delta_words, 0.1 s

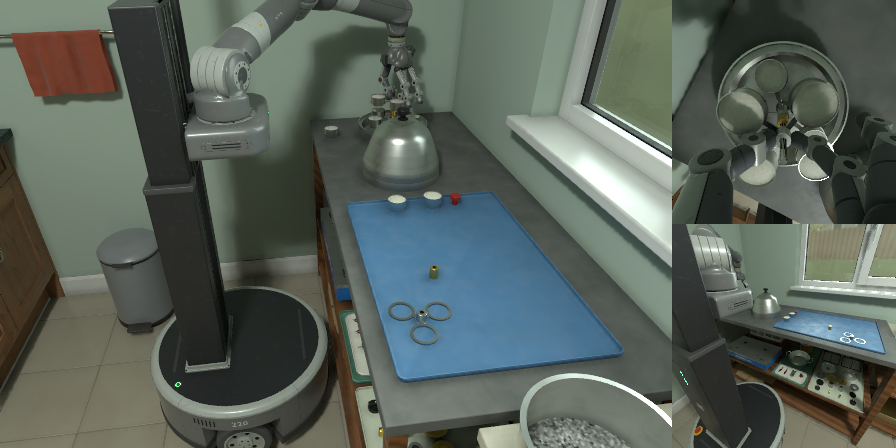R 203 578 1774, 0 100 0, 67 0 -74, 15, tips 0 -21 175, 30 95 176, 0 17 177, -30 95 176. Base. Camera 1508, -1 54 84, 100 2 0

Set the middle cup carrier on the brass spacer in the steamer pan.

R down 4 near 1 tipaway 0 close 14t500519492i500500500m500470485r500500500 B500500500
